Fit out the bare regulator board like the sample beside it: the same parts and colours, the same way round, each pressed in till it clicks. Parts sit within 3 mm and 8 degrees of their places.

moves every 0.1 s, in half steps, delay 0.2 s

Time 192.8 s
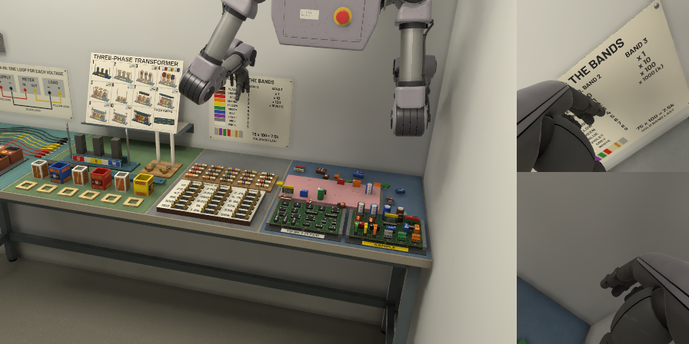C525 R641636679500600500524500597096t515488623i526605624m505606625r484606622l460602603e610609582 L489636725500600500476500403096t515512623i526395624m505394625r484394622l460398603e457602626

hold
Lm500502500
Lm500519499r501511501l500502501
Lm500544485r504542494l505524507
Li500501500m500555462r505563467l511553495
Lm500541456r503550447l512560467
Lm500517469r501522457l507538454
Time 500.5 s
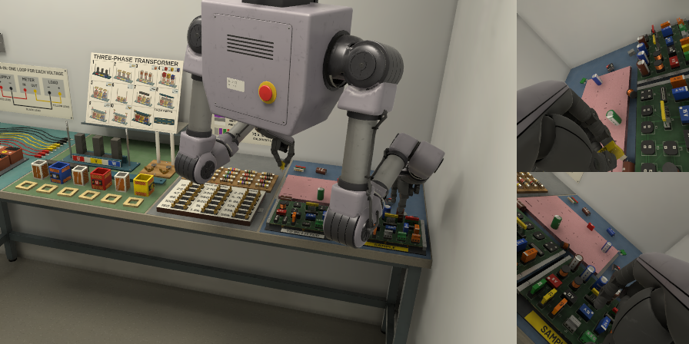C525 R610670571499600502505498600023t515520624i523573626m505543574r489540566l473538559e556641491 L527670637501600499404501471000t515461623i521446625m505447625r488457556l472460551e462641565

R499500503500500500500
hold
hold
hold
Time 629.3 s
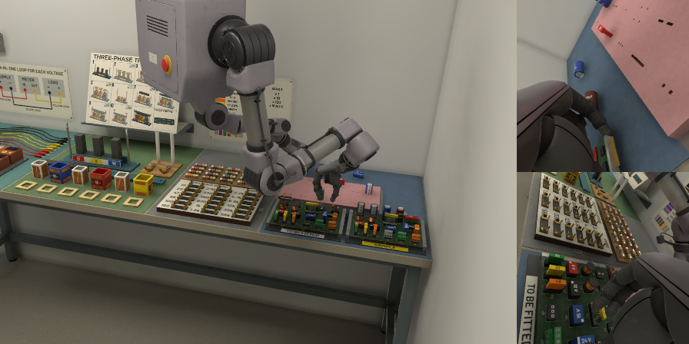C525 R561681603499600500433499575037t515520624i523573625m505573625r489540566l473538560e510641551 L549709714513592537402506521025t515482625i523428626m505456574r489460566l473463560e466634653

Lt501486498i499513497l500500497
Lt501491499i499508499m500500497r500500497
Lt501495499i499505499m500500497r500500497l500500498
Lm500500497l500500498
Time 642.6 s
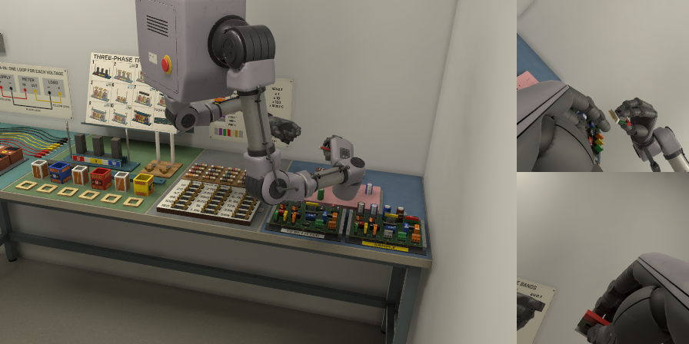C525 R564656638480536591517410539003t516536624i521555625m505554624r488543555l472540551e511641536 L531654664508508401401486491035t515487624i523420626m505456574r489460566l473462559e439638661

R504528485469502499500 L476508511537504499500
R504528485471504500500 L474508511537504499500
R506528484470504500500 L474508511538504501500
R506528484469504499500 L476508511538504501500
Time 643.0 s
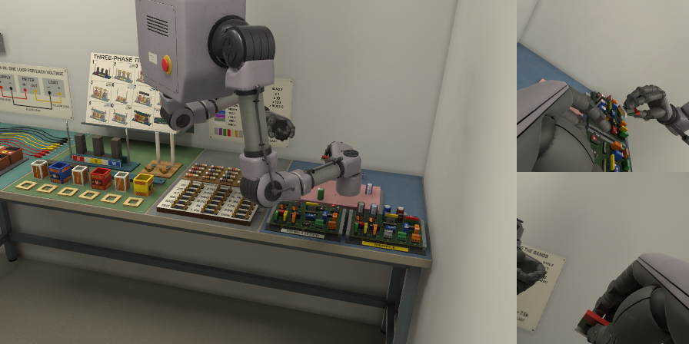C525 R565663634481556581518421558003t516536624i521555625m505554624r488543555l472540551e508641534 L526657667505534406401490491035t515487624i523420626m505456574r489460566l473462559e434638662

R506528484469502499500 L476508511537504499500
R504528485470502500500t505539478i498476487m500481488 L475510509535506500500
R504528485469504499500 L475510509538506501500
R506528484469504499500 L475510509538504501500
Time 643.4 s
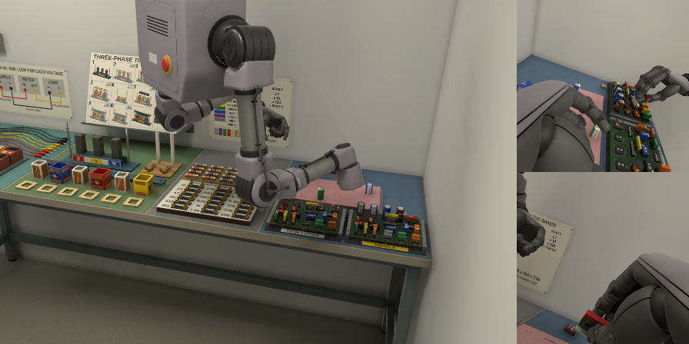C525 R566670630483572567520436574003t516536624i521555625m505554624r488543555l472540551e505642535 L521660670503559419401493492035t515487624i523420626m505456574r489460566l473462559e430638660

R506530484469502499500 L475510509537504499500
R507530486469502499500 L475510509537506499500
R505530487470504500500 L475510509537506499500
R504530485470504500500 L475512507537504499500
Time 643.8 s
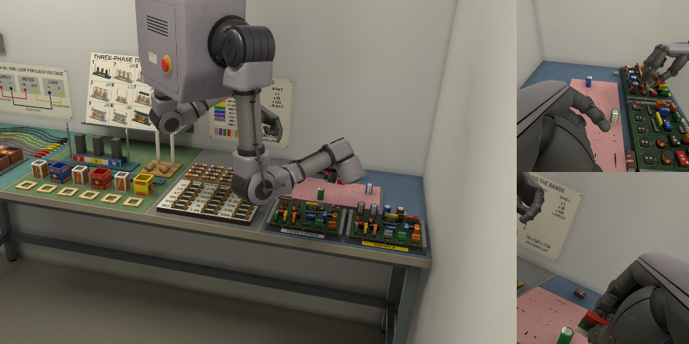C525 R567676625484586549522455586003t515536624i521555625m505554624r488543555l472540551e503642540 L515663673500579439400495493035t515487624i523420626m505456574r489460566l473462559e426639655

R504530485469502499500 L475514507538504501500
R505530487469502499500 L475512507538504501500
R505532487469502499500 L477512508538504501500
R505536487471502500500 L475514507538504501500
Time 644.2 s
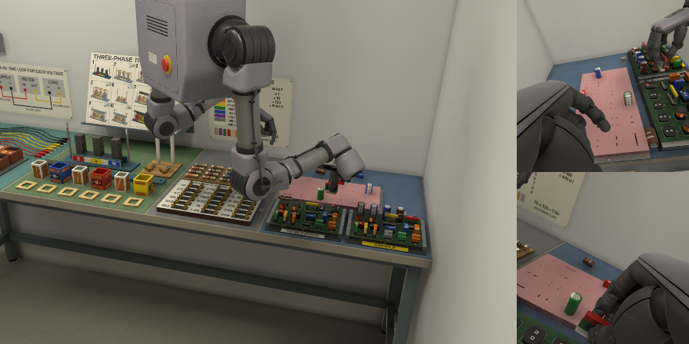C525 R568683621485595529524475594003t515536624i521555625m505554624r488543555l472540551e501642546 L509666676500593464400498496035t515487624i523420626m505456574r489460566l473462559e424641646

R505540491480502500500 L475514507537504499500
R500542496 L476512506535504500500
R499528498497500499500 L485508505522504501500
hold
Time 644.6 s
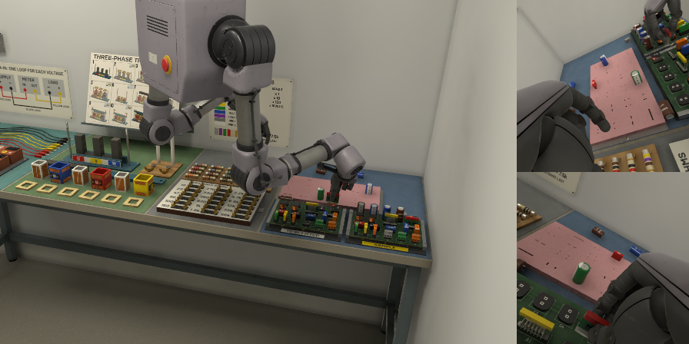C525 R570691618485598510526494596003t515536624i521555625m505554624r488543555l472540551e502642553 L504669679500600491400500498035t515487624i523420626m505456574r489460566l473462559e422642634

R502500504499500498500
hold
hold
R500510500
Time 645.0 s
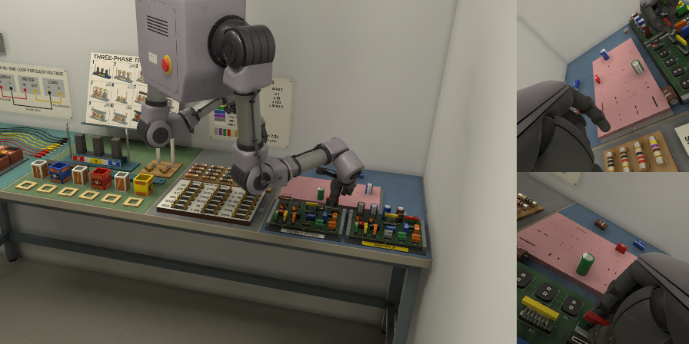C525 R570695618485599509526495597003t515536624i521555625m505554624r488543555l472540551e502642553 L502670680499600501400499500035t515487624i523420626m505456574r489460566l473462559e422641629

R500520500502500499500
R500520500
R499516498
R500512500t505538479
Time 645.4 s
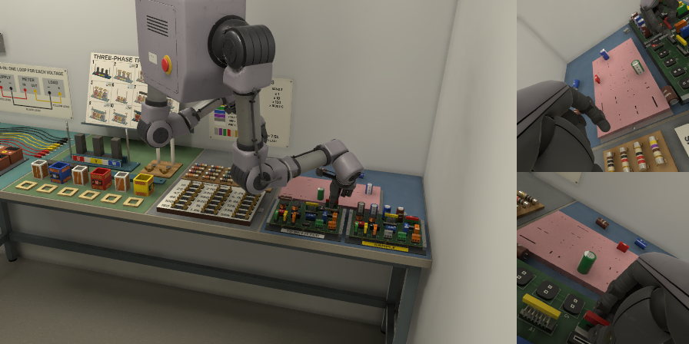C525 R569697618486599509526495597003t515536624i521555625m505554624r488543555l472540551e502642553 L502670680499600501400499500035t515487624i523420626m505456574r489460566l473462559e422641629

R500510500
R500510500
R498512496
R497510497
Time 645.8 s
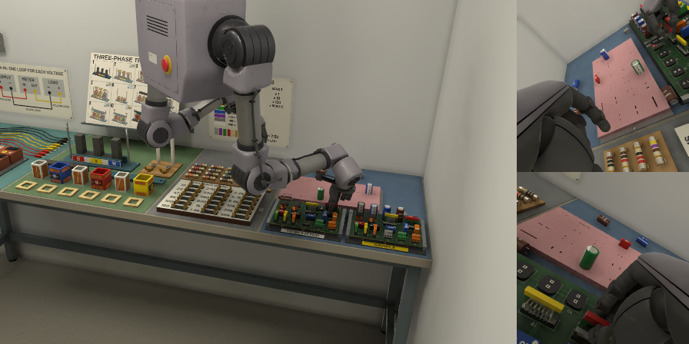C525 R569700618486599509526494597003t515536624i521555625m505554624r488543555l472540551e502642553 L502670680499600500400499500035t515487624i523420626m505456574r489460566l473462559e422641629

hold
hold
R494514496t506540477i498475486m500480487
R493518494
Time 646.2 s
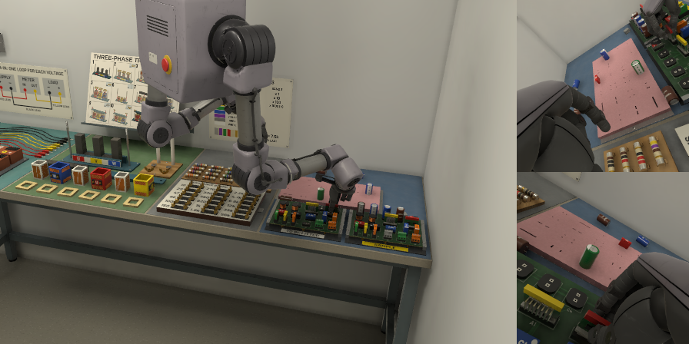C525 R570701618486599510526494596003t515536624i521555625m505554624r488543555l472540551e502642553 L502670680499600500400499500035t515487624i523420626m505456574r489460566l473462559e422641629

R490522493t506541476i498474486m500479486
R490526492
R489526490t507542474i498476488m500479488
R487526490
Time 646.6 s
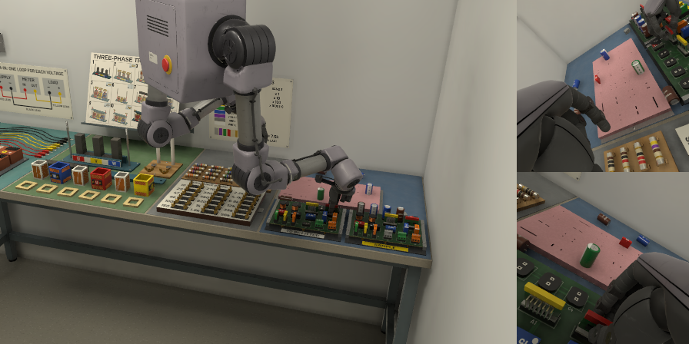C525 R569702618487599510526494596003t514537623i521555625m505555624r488543555l472540551e502642553 L502670680499600500400499500035t515487624i523420626m505456574r489460566l473462559e422641629

R484530489
R484534488
hold
R484534488
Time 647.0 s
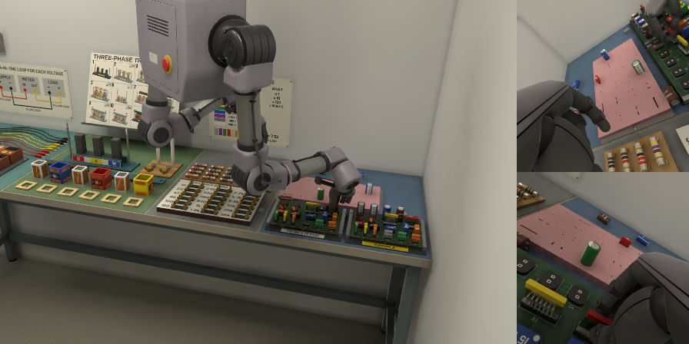C525 R569702618487599511526493596003t514538623i521555625m505555625r488543555l472540551e502642552 L503670680500600500400500500035t515487624i523420626m505456574r489460566l473462559e422641629

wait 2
R488526492
R491516495
R495508498
R498502501t505533484i498481491m500483491
R501502502t502512496i499493498m500494497
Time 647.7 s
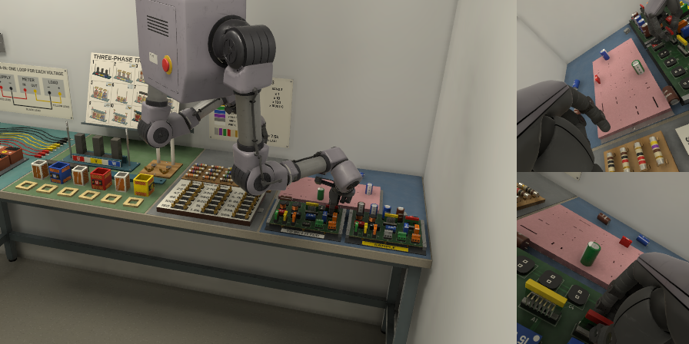C525 R569702618487599510526493596003t514538623i521555625m505555625r488543555l472540551e502642552 L502670680499600500400499500035t515487624i523420626m505456574r489460566l473462559e422641629

Rt500500499i500501500m500500499
Rt500500499m500501500
Ri500501500m500501500 L500500500
Rt500501500i500501500m500501500
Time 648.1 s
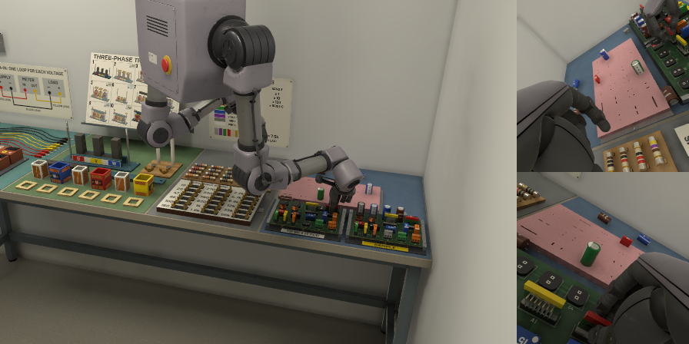C525 R570702618486599509526494597005t515536624i521556626m505556625r488543555l472540551e503642553 L502670680499600500400499500035t515487624i523420626m505456574r489460566l473462559e422641629

Rt500499500i500503500m500503500
Rt500495500i501508499m500507500r500499503l500499502
Rt500494500i501507499r500499505l500499504
Rt500496501i500504500m500504500r500499505l500499505
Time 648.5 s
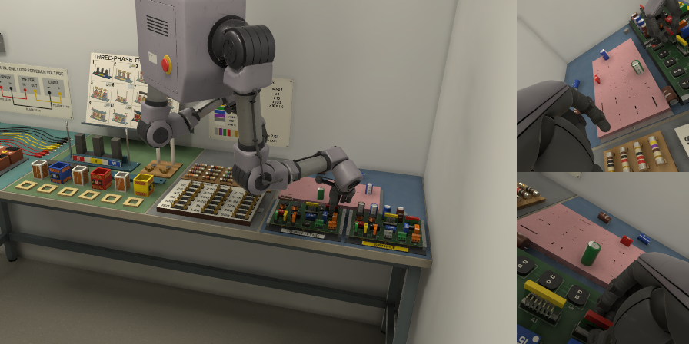C525 R570702618486599509526495597010t514534623i521559626m505559625r488543555l472540551e503642553 L502670680499600500400499500035t515487624i523420626m505456574r489460566l473462559e422641629

R500498500t501499501r500499506l500499505
R498492501r500499505l500499504
R500484500m500502501r500499504l500499503
R500470500m500500501l500499502
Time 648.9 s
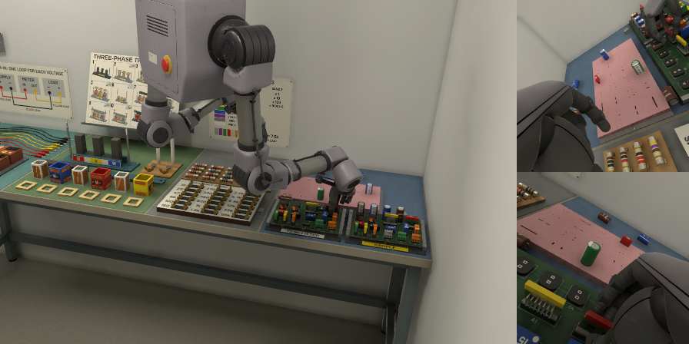C525 R569702618486599509526495597020t515529624i522564625m505563625r489541563l473539557e503642553 L502670680499600500400499500035t515487624i523420626m505456574r489460566l473462559e422641629

R500458500r500500501
R500446500r500500501
R500440500
R500436500
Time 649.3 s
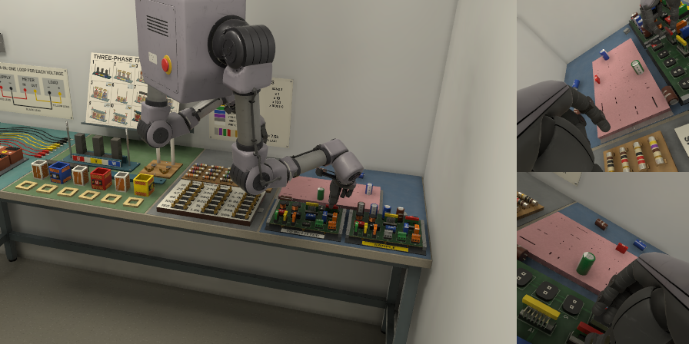C525 R569695618486599509526494596020t515529624i522564625m505564626r489540565l473538559e501642553 L502670680499600500400499500035t515487624i523420626m505456574r489460566l473462559e422641629

R500440500
R500462500
hold
hold
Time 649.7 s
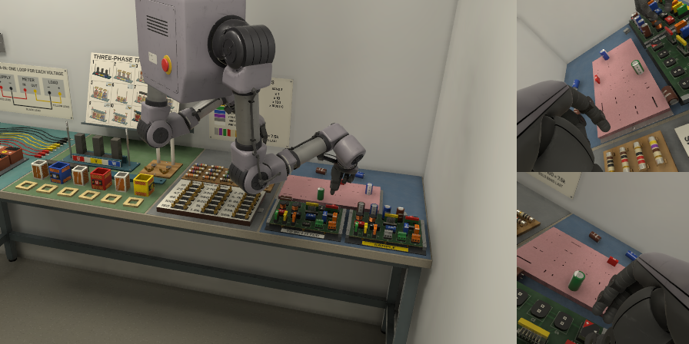C525 R569682618486599509526494596019t515529624i522564625m505564626r489540566l473537559e500642554 L502670680499600500400499500035t515487624i523420626m505456574r489460566l473462559e422641629

hold
B504500500
B516500500
B533501500
B545501499
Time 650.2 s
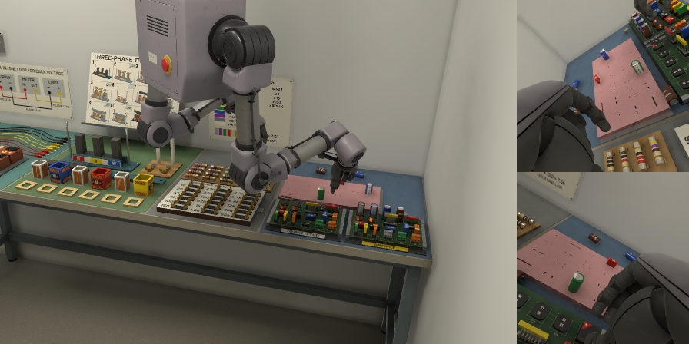C525 R569681618486599509526495597019t515529624i522564625m505564626r489540566l473537559e501641555 L502670680499600500400499500035t515487624i523420626m505456574r489460566l473462559e422641629

B550501499
B547501499
B536501500
R497502499 B519501500
